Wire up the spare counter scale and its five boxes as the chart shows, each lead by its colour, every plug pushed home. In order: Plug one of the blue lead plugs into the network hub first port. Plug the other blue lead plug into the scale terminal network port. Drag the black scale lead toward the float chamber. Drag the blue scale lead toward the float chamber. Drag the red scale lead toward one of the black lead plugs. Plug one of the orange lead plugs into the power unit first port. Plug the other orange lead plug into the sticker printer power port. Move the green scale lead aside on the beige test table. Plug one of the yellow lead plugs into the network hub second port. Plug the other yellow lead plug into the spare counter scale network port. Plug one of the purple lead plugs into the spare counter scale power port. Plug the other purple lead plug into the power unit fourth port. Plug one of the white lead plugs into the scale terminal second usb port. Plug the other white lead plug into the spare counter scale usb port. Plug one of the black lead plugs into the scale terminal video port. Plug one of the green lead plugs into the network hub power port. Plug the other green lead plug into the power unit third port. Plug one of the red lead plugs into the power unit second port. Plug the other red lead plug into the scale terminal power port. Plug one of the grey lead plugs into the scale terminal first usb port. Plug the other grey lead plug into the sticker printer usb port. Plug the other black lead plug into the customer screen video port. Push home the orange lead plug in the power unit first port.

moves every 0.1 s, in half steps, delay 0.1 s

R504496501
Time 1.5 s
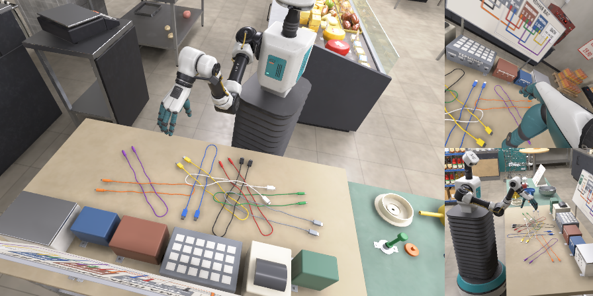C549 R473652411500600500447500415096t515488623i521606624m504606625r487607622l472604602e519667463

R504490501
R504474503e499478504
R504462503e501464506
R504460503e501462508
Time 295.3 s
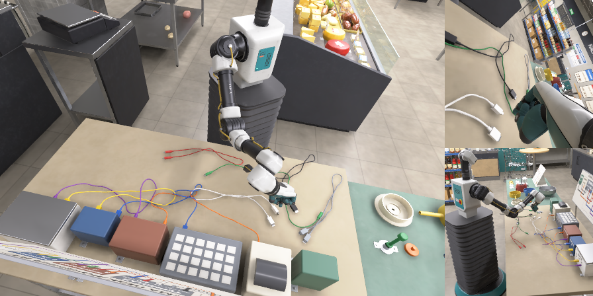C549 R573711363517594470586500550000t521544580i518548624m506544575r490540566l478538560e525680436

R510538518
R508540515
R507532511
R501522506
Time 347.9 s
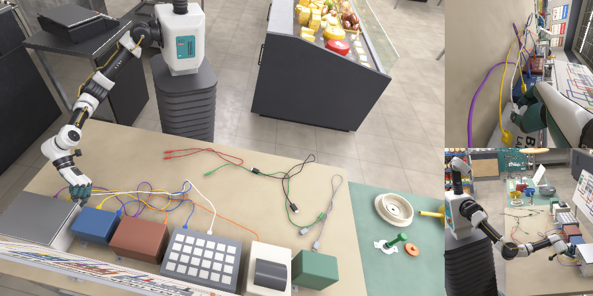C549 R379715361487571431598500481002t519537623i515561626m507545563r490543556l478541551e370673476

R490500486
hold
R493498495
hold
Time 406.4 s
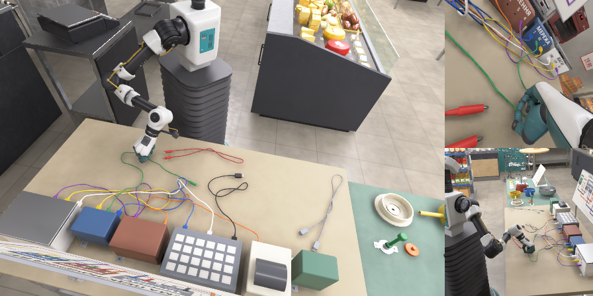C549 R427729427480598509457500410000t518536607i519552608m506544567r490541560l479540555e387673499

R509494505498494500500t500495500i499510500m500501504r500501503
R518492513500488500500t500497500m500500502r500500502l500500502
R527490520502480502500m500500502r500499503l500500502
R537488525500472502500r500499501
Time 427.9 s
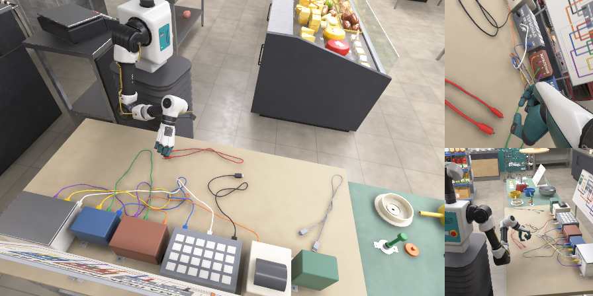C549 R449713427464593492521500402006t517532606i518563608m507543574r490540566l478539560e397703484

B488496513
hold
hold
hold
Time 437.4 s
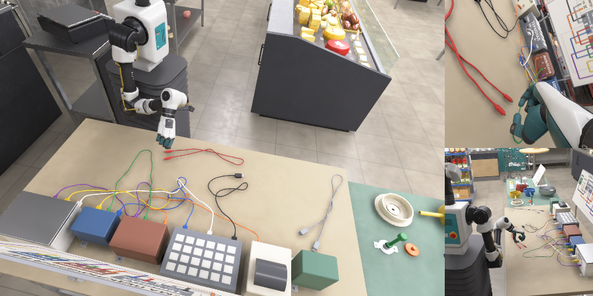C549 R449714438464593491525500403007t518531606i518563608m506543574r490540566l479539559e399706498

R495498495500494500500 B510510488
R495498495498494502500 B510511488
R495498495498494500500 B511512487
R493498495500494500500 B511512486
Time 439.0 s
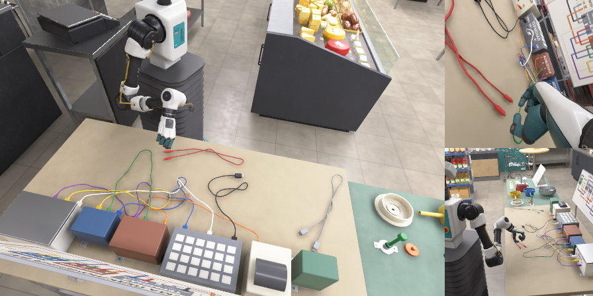C549 R449714437464593491525500403007t518531606i518563608m506543574r490540566l479539559e395699498

R500498502500498500500 B503503497
hold
R500496500
hold
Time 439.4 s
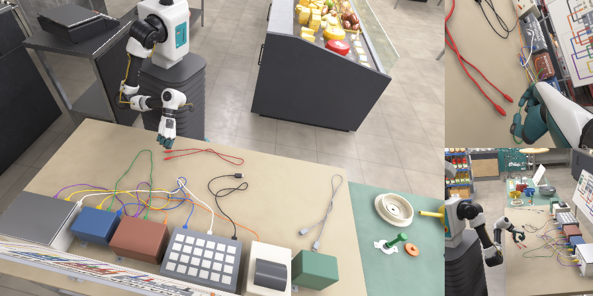C549 R450714438464593491525500403007t518531606i518563608m506543574r490540566l479539559e394698498

hold
hold
hold
R504500503501500494500
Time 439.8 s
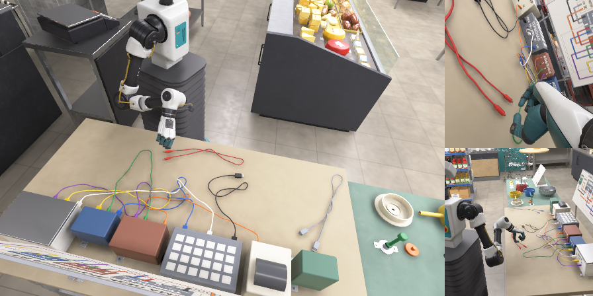C549 R449714437464593491525500403007t518531606i518563608m506543574r490540566l479539559e394698498

R506504503504502486500
R507512505505502480500
R513520506505502478500
R517528508505502477500
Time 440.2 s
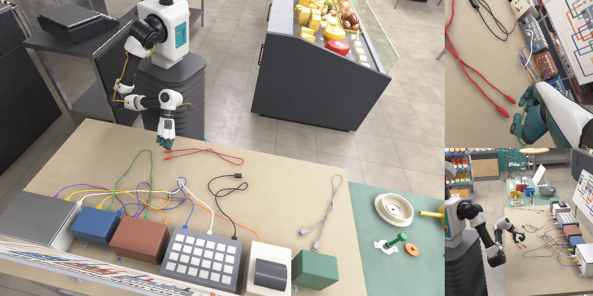C549 R451716438473596493524500403007t518531606i518563608m506543574r490540566l479539559e388694495

R519534509505502478500
R517542508504502482500
R517546506504502488500
R512540504
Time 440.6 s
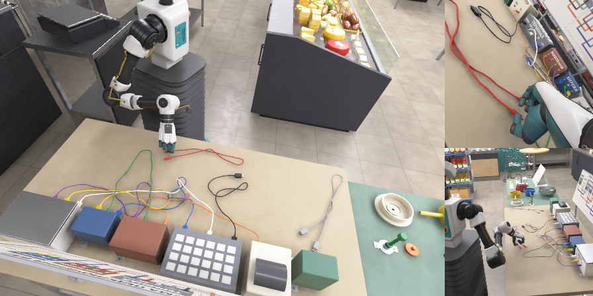C549 R455725439487599497523500403007t518531606i518563608m506543574r490540566l479539559e384693498

R508528503
R504514503
hold
Rt500498500
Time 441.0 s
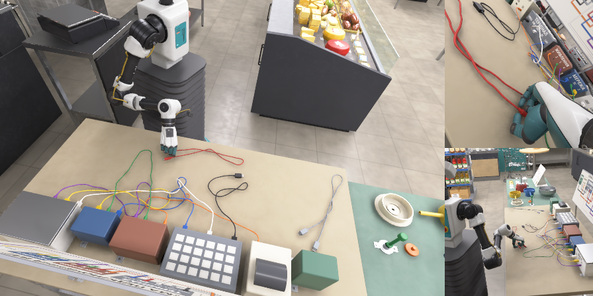C549 R456729439488599497523500403006t518532606i518562607m506543574r490540566l479539559e385695502

Rt500501499i500498500m500500499r500500499l500500499
Rt500504498i501496499m500500497r500500497l500500497
Ri501495498l501500497
Rt500504499i501495499m500500497r500500497
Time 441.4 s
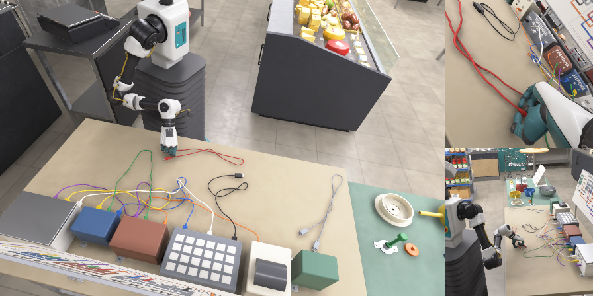C549 R456729439488599497523500403002t518534605i519559606m506543571r490540564l479539557e385695502

Rt500503499m500500497r500500497l501501498
Ri500498500m500500497r500500497l501500498
Rt500502500i500498500m500500497r500500497l500500498
R502496502t500502500i500497500m500500497r500500497l500500498
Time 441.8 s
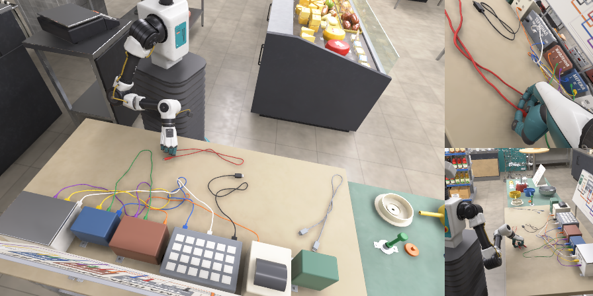C549 R456729440488599497523500403000t518537604i519556605m506543568r490540560l479540555e385695502

R502488500t500503500m500500497l500500498
R502478500t500502500i500499500m500500497r500501498l500501498
R502464500t500501500i500500501m500501499l500501499
R502456502i500499500m500501501r499502500l500501500
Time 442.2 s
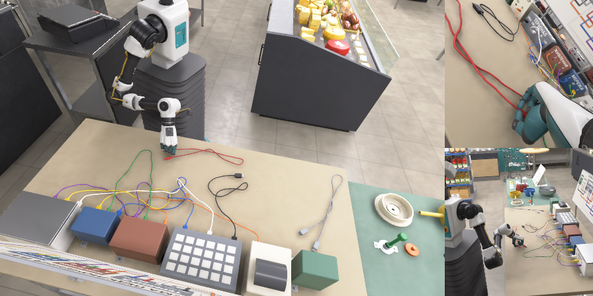C549 R455726439488599497523500403000t518538605i519555607m506544564r490541558l479541552e384694499

R504456503m500501502r499501501l500500502
R504460501m500500502r500501502
R502474500t500501500m500500502
Rr500500501
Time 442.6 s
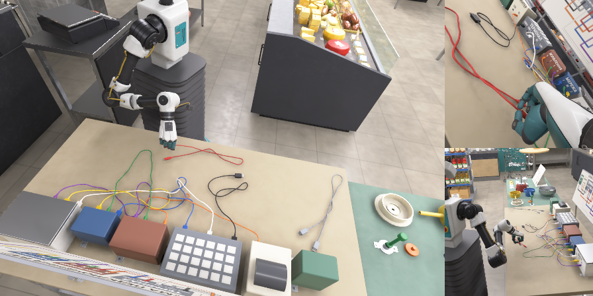C549 R456718439488599497523500403000t518538605i519556607m506544566r490542559l478541554e383691494

hold
hold
R512494484502492500500
R526488461502484502500
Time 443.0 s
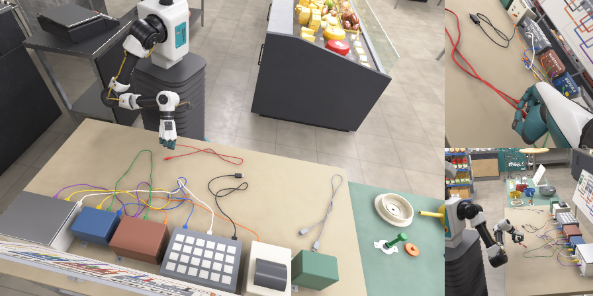C549 R456718438488599498524501403000t518538606i519556607m506544567r490542560l478541554e382689490

R535484438504476503500t500502499i500498499
R540484429506472503500
R537480422505468505500
R533478422505466507500i500497499m500500499r500500499
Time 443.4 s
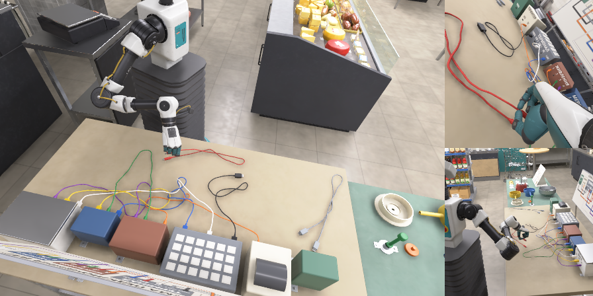C549 R462716426486599499540504408000t518538605i519555607m506544567r490542560l478541554e381679474

R526476427505466507500t500503499r500501498l500500499
R522476430505464507500i501496498m500500498l500501498
R515478434503464508500t501504498m500500497r500501498
R511482437503464508500t501505498i501495498r500501498l500501498
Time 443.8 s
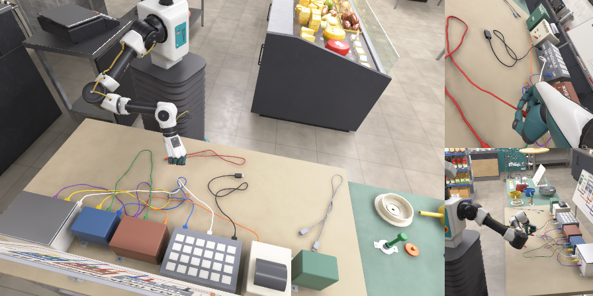C549 R466711409480598498563512424000t518538605i519555607m507544565r490542558l478541552e385662457

R506484440503464508500m500501498
R502484444501466508500
R497484447501464508500i501495497r500500499
R495488453501464508500
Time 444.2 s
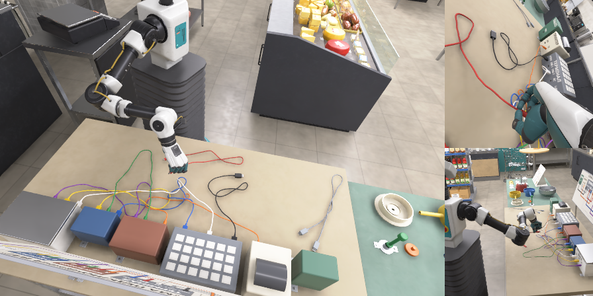C549 R466708396475597494580518442000t518538606i519555608m507545563r490543556l478542551e390661453

R492488454499464508500
R490490456499464508500
R488490456499464508500
R487490460497466508500
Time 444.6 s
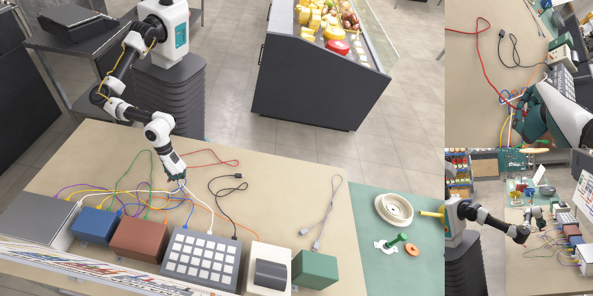C549 R464707386471595488591523464000t518538606i519555608m507545563r490543556l478542551e395662451

R489490466497470506500
R491492475497476506500
R496494485499486504500
R499496496500494502500t500502499i500497498
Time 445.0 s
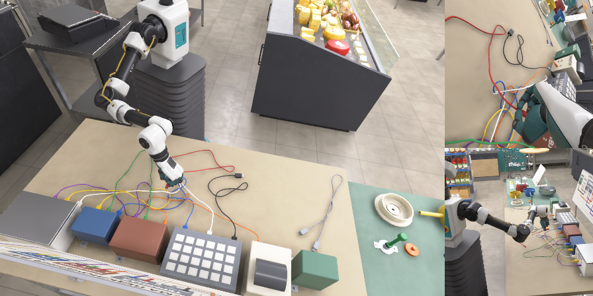C549 R462706380471594482595526480000t518538606i519555608m507545563r490543556l478542551e399662450

Ri500498499m500499502r500499502l501499502
Rm500499503r500499503
Rm500499503l501499502
Rm500500503r500500502l500499502
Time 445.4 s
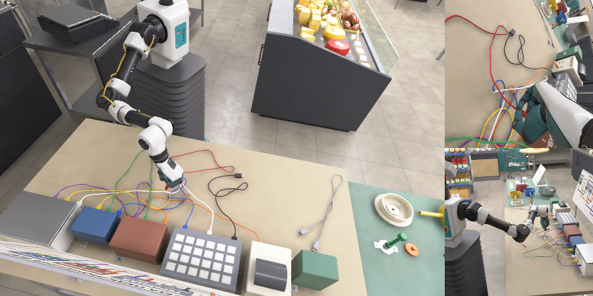C549 R462706380470594481595526481000t518538606i519555608m507544566r490542559l479541553e400663450

R497494504
hold
R498494502
hold
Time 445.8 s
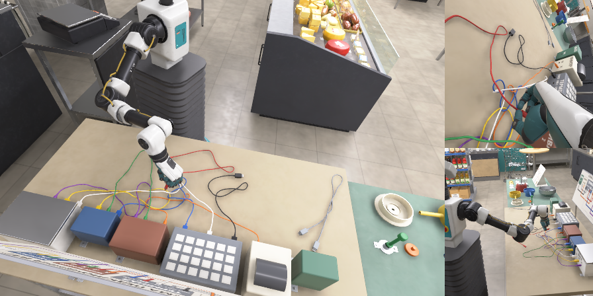C549 R462706380470594481595526481000t518538606i519555608m507544567r490542560l478540554e400662450

hold
hold
B501496500
B505486500
B509473499
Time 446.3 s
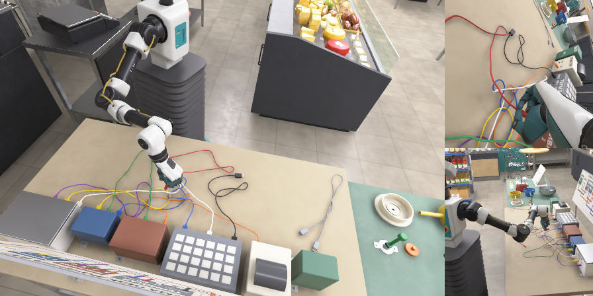C549 R462705380470594481595526481000t518538606i519555608m507544567r490542560l478540554e400662449

B511464499
B511465499
B508475500
hold
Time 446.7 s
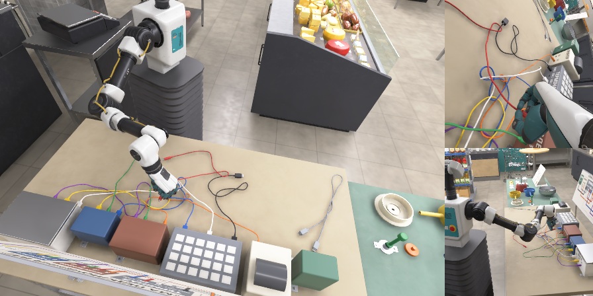C549 R458707365471594482595526481000t518538606i519555608m507544567r490542560l478540554e396662436

hold
hold
hold
hold
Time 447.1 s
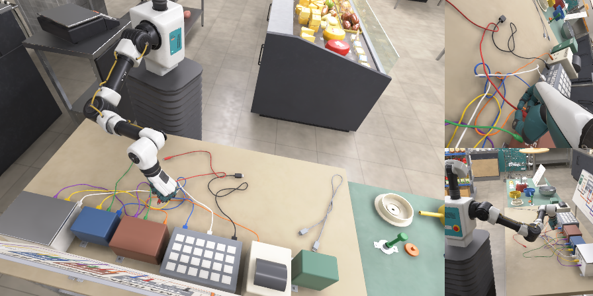C549 R458704365470593481595526481000t518538606i519555608m507544567r490542560l478540554e395662434

hold
hold
hold
hold
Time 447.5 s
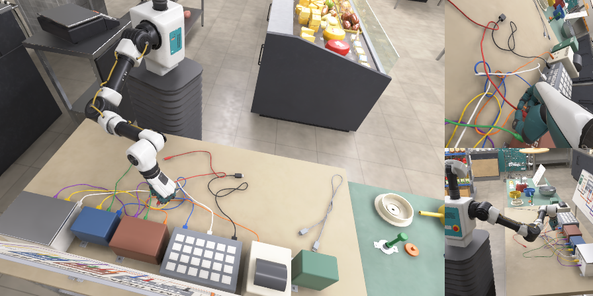C549 R458706363470594482595526481000t518538606i519555608m507544567r490542560l478540554e396662434

hold
hold
R494514487
R491534475
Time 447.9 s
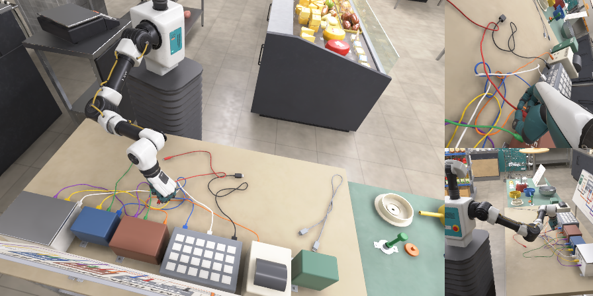C549 R458706363470594481595526481000t518538606i519555608m507544567r490542560l478540554e396663434

R489550466
R487554464
R490546470
R495532481t500503499i501497498
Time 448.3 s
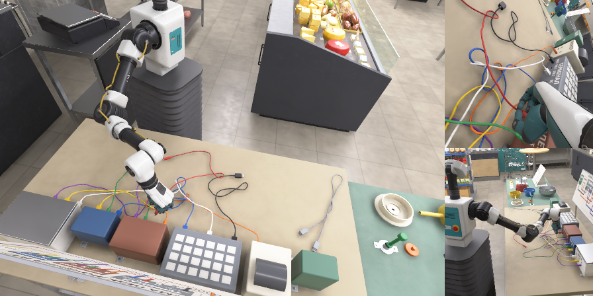C549 R455715357470594482595526481000t518538606i519555608m507544567r490542560l478540554e403668435

R497514492i501496498m500500499r500500499l501501499
Ri500497498m500500498r500500498
R498498502t500502500i500498499m500500499r500500499
Rt500502499
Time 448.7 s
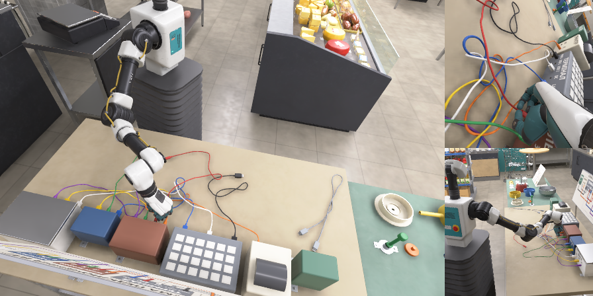C549 R455720354470594482595526481000t518538606i519555608m507544566r490542559l479541553e407670435

R498496500m500500501r500500501l500500501
R497494493
R494496485
R494496485
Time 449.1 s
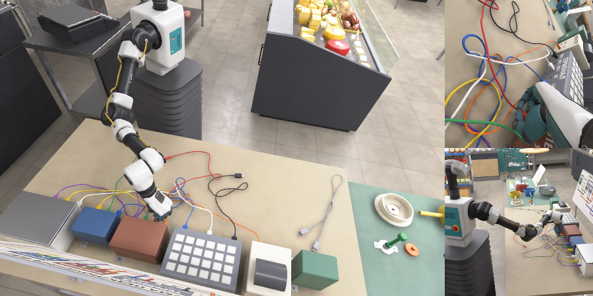C549 R454720353470594481595526481000t518538606i519555608m507544567r490542560l479541554e409669434

R497496490i500497498m500500501
R499496494t500503499
R497496495496500499500i501496498m500500499r500500499l500500499
R499492496488498502500t500504498m500500498r499500498
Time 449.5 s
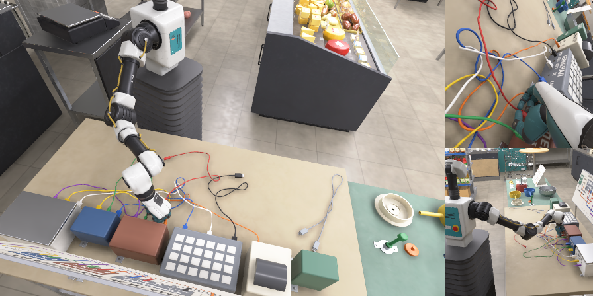C549 R454720350471594481595526481000t518538606i519555608m507544567r490542560l479541554e411669434

R499490494479496505500t500505497i501495497m500500497r499501497l500501498
R501488494475494505500l500501498
R501488494475494505500m500501498r500501498
R501488496483496504500m500501498l500500499
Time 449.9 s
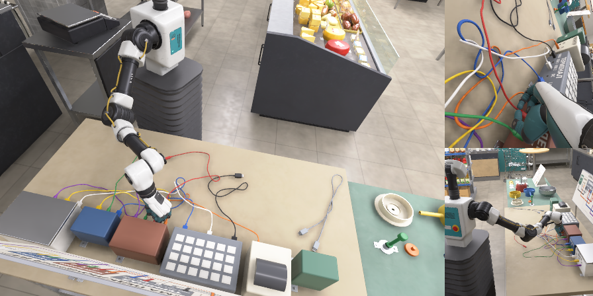C549 R454720349469590470595526481000t519538606i519555608m507544565r490543557l478542552e407670436

hold
hold
R498494498
R498494498498500500500t500507497i501493496
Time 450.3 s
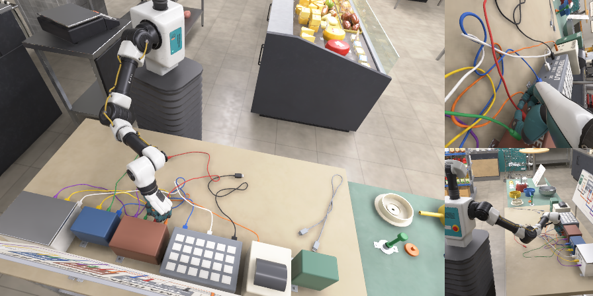C549 R454719349468588463595526481000t519538606i519555608m507545563r490543556l478542551e405671437

R497494493492498501500t500511495i502490494m500500501
R495492491486498502500t501513494i503488493
R494492487488498502500
R492492485m500500499
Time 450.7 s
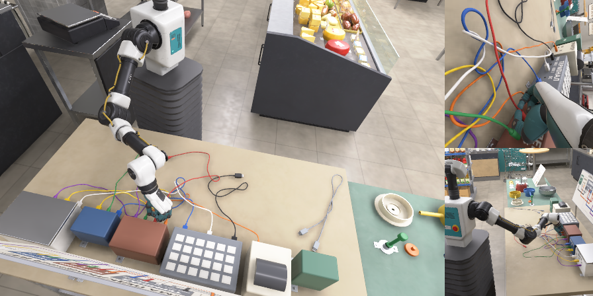C549 R454719348469585458595525481000t519538606i519555608m507545564r490543556l478542551e403672437

R490492482
R490492484
R492490487
hold
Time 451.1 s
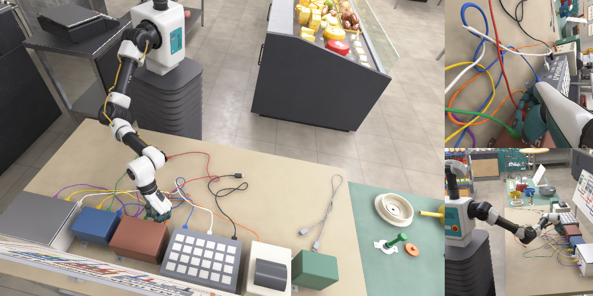C549 R454719347469585458595525481000t518539606i519555608m507545563r490543556l478542551e403671437

hold
R498494500
R503496508
R503496510
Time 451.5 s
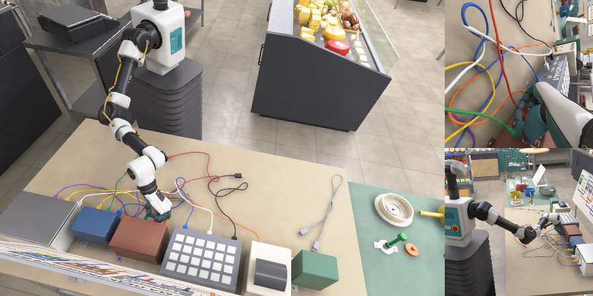C549 R454719348468584457595526481000t518539606i519555608m507545563r490543556l478542551e403672438

hold
Rt501508495i502490494
Rt501507496i502491495
Rt501508496
R499496504t500504497i501495496m500499503r500499502l501499501
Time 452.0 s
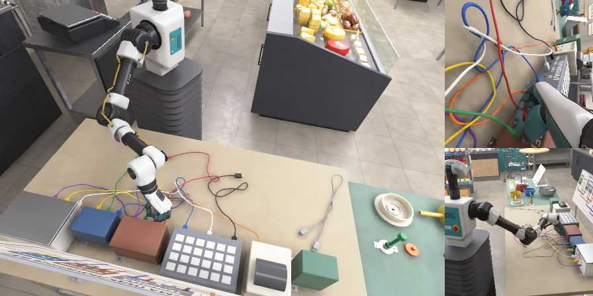C549 R454719348468584457595526480000t518539606i519555609m507545562r490543556l478542551e402672438

R498494502t500498499i500502498m500499506r500496504l501498505
R497480504500506498500t500493501i499507499m500499510r500498508l500499505
R501462506501512496500t500493502i499507500r500499507l500499504
R504442513501520494500t500495501
